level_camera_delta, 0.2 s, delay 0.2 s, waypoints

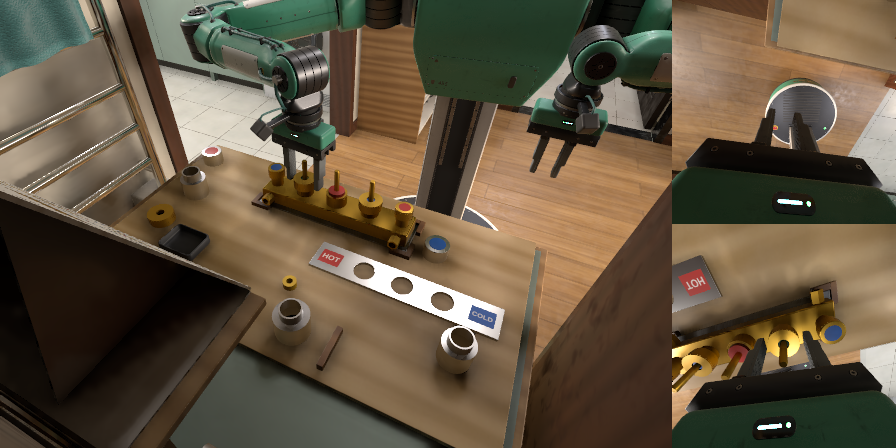R -56 479 619, -1 100 -2, -84 0 54, 54. L 399 442 609, 0 100 0, -90 0 43, 26. Camera 560, 1 70 72, 100 -1 0

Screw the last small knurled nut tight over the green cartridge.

R500499499502394502500 L501500499500501500500
